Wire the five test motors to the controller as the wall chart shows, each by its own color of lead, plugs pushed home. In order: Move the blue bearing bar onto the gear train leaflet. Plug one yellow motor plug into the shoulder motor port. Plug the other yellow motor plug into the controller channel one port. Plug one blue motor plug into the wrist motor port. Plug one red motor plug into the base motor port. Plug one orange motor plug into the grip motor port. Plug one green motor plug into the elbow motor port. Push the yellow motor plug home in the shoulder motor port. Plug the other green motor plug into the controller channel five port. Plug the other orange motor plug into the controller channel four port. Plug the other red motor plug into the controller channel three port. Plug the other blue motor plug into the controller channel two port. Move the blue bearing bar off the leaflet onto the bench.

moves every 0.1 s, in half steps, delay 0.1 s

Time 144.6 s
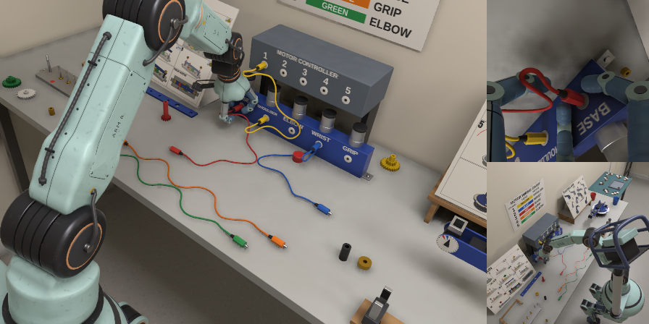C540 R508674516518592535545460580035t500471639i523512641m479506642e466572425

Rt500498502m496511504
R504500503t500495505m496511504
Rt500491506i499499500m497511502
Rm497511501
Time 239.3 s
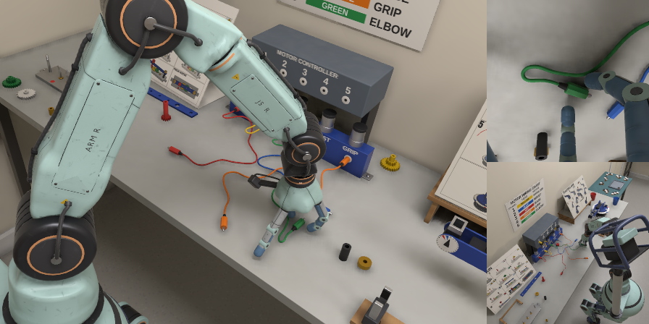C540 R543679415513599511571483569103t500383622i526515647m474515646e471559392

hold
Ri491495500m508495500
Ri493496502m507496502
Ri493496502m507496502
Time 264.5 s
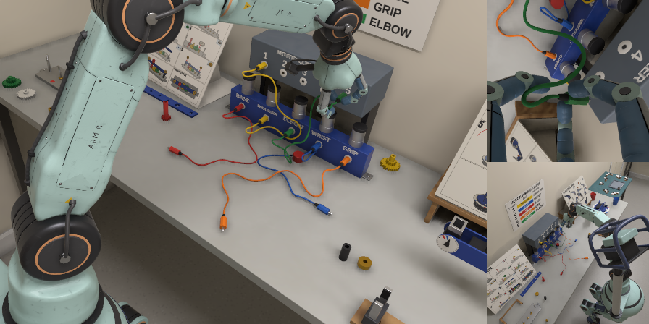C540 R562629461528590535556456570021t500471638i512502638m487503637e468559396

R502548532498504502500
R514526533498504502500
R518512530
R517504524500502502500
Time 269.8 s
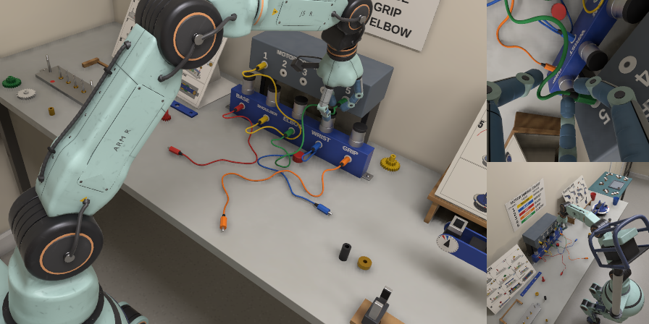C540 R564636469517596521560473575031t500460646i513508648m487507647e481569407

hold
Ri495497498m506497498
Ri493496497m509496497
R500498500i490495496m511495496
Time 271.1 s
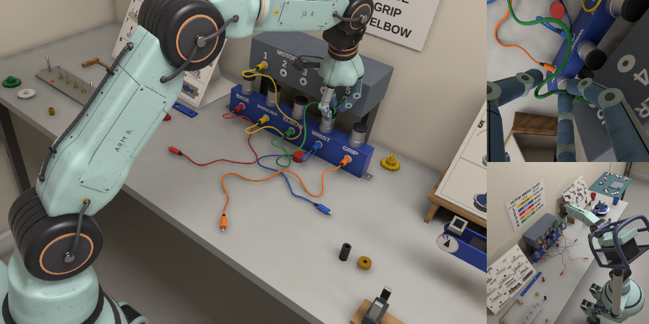C540 R565636470517596521560473575022t500460646i509501647m491501647e482570407

R517502520i498506500m503506499
R517502522i496513501m505512500
R514502518i499515502m504513500
R507502511i500515502m504513501
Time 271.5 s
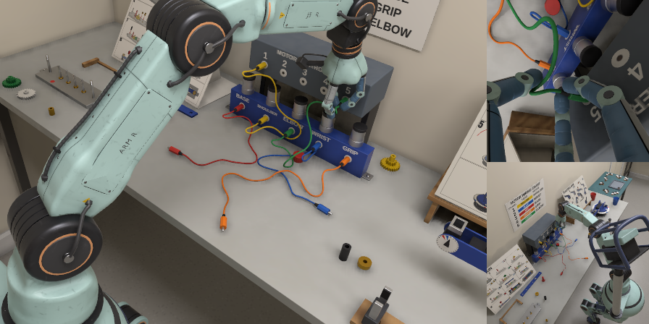C540 R567637472516597520560474575025t500460646i510496645m490497645e485573409

R498498498i501516503m502514502
R488498487i501516504m501515504
R491498491
R498498498i494500499m504500499
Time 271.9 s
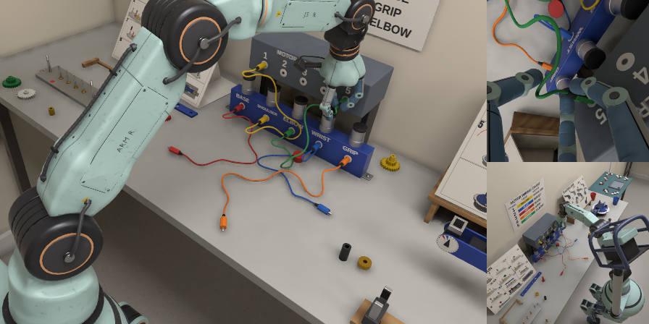C540 R565636470517596521560473575027t500460646i512506648m490506648e483571408

Ri490495497m507495497
Ri488493496m510493495
Ri487493494m512493493
Ri485494491m514494491
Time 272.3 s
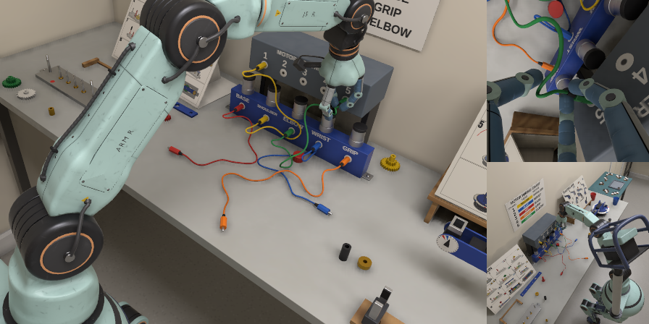C540 R565636471517596521560473575024t500460646i509503648m490503648e482570408

Ri485496492m515496491
R500500496
hold
R498498496
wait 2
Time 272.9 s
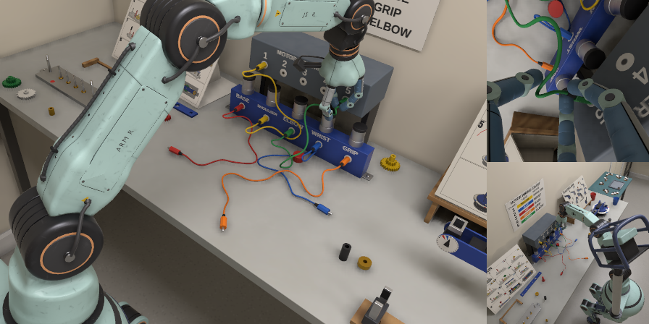C540 R565636470517596521560473575023t500460646i509503648m491503647e482570408

Rt500478500i507504500m493504500
Rt500483501
Rt500477498i508504499m492504499
Rt500475495i507504499m493504499
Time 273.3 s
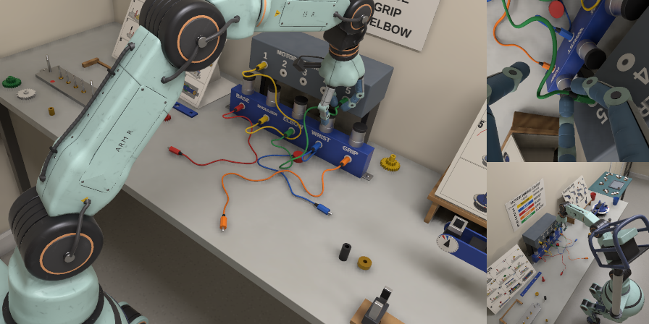C540 R565636470517596521560473575042t500443647i513506647m486506647e482570407

Rt500475493i508505499m492506500
Rt500481494i507505500
Rt500487496
Rt500491497
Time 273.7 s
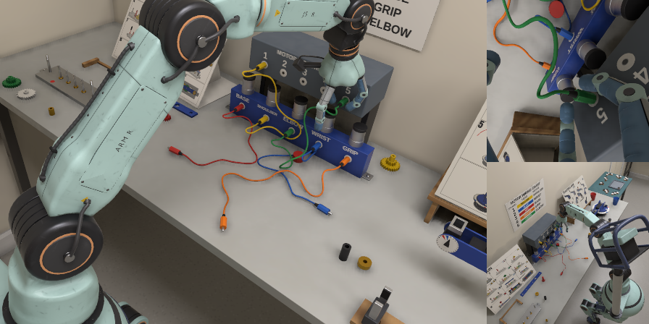C540 R565636470517596521560473575074t500415640i522511647m478512647e482570407

Rt500492498m500501500
Rt500493498i500501500
Rt500493497
Rt500492496
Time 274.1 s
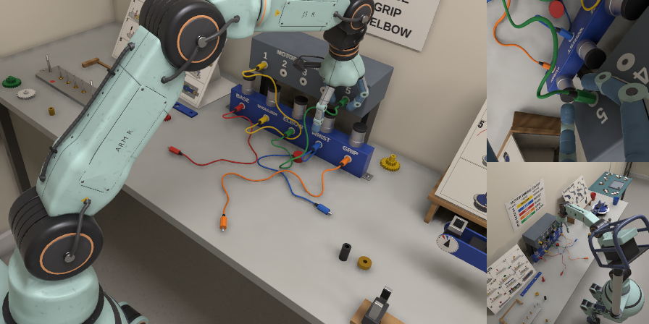C540 R565636470517596521560473575083t500404637i523513647m477513647e482570407

R500496500t500493496
R498476496498500502500t500494497
R490454487496500502500t500494497
R471446461494500503500t500494496
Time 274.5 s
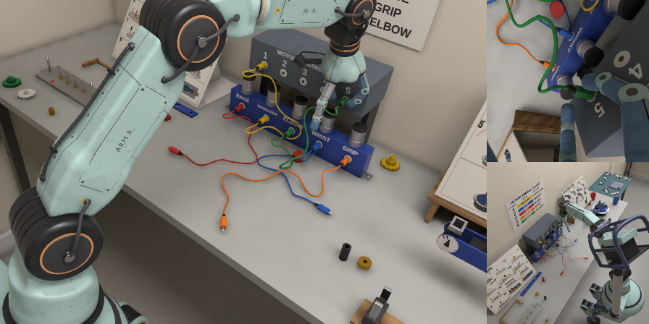C540 R564633469516597520560474575089t500395632i523513647m477513647e482570407

R448448434495502505500t500493494
R432462420495512505500t500492493
R428480420497526504500
R440500439497542504500t500496496
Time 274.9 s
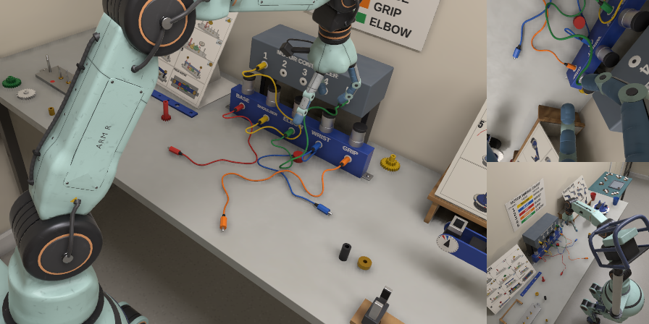C540 R553623455515598516566478572096t500385625i523513647m477513647e472561400

R453514459496552502500t500499499
R460520471498558502500
R462518472500558502500
R462518472498558502500
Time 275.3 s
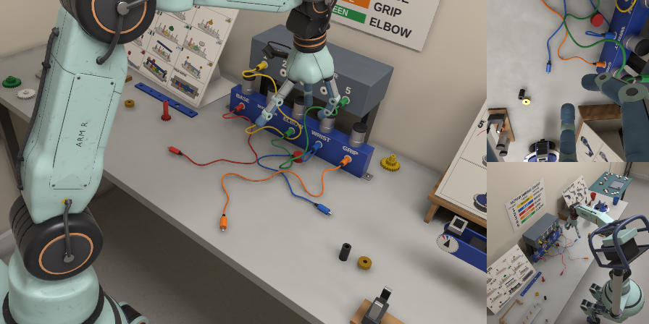C540 R543626446518598509589480541097t500383623i523513647m477513647e459555393

R465520474498556500500
R465520474500556500500
R462520472500558502500
R464520472500558502500
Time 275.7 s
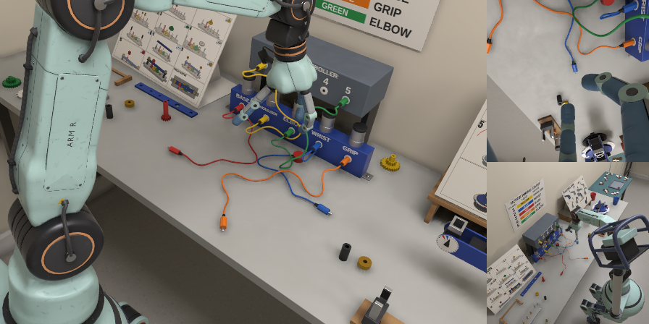C540 R535630439519598500598481500097t500383623i523513647m477513647e453552389

R467520474500556502500
R465520474500558502500
R465518474500558502500
R462518472500558502500
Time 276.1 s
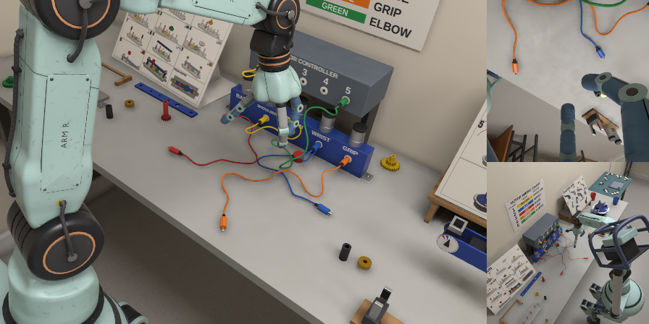C540 R527634433516598492589482458097t500383623i523513647m477513647e449551387

R464520472500556500500
R464520472500556500500
R465520474502556502500
R463528474502558502500
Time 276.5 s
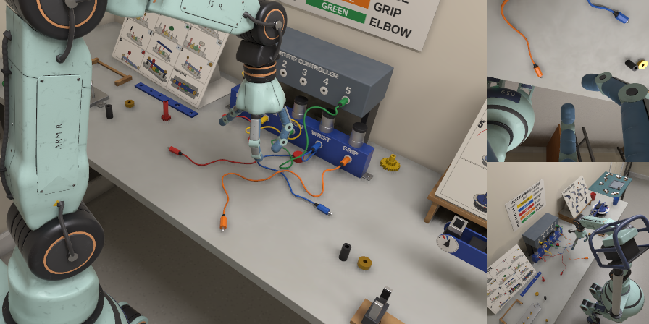C540 R519639427511598486563482424097t500383623i523513647m477513647e446550384

R463540474500558500500
R461562477500556500500
R457582481500554500500
R460592487500548500500
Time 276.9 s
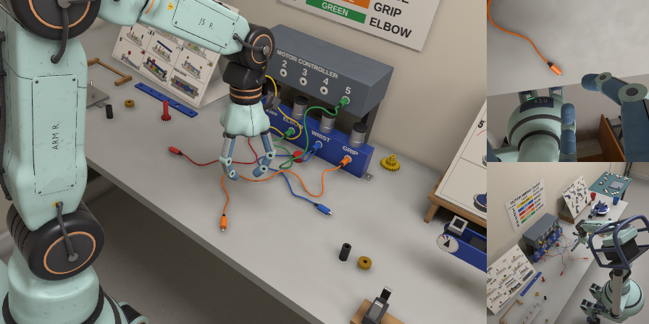C540 R510650421504599484525483405097t500383623i523513647m477513647e445550383

R467590490502540500500
R473572493502528500500
R479550495500520500500
R490526497
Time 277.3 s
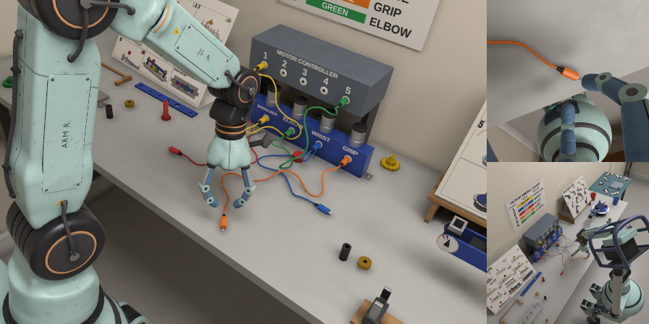C540 R503668419500599483498483401097t500383623i523513647m477513647e449551386

R498508498
hold
hold
hold
hold
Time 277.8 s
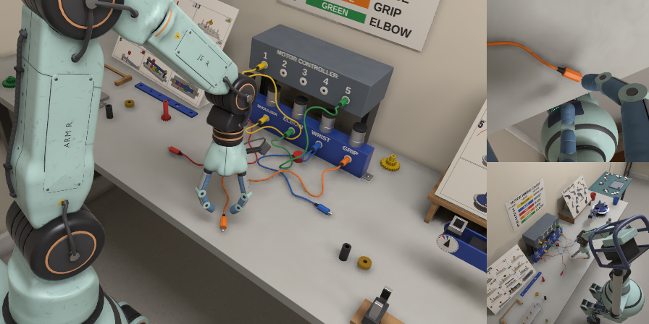C540 R502670419499599483496483402097t500383623i523513647m477513647e450551387

R500500502
hold
R500500502
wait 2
R500516502
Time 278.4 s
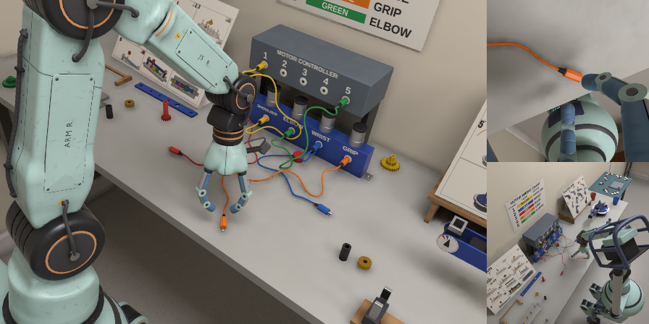C540 R502670419499599483496483402097t500383623i523513647m477513647e450551388

R500532504502496502500
R500534504
R500530502502496500500
R500526502
